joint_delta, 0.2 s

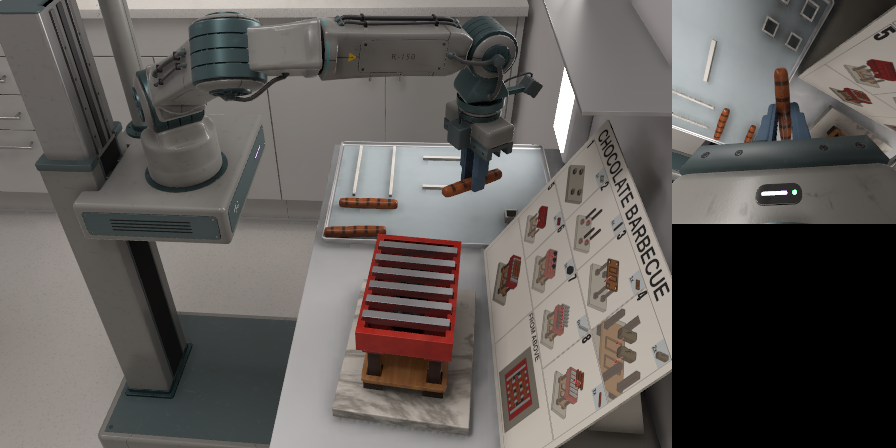R joints -123 -57 -104 83 -55 82 -15, 608 -167 1022, 0 0 -100, 55 -83 0, 17. Torso joints 523. Base. Camera 521 -1031 1637, -12 76 -63, 99 12 -5

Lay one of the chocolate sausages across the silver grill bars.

R530497527473495536363483 B500500500
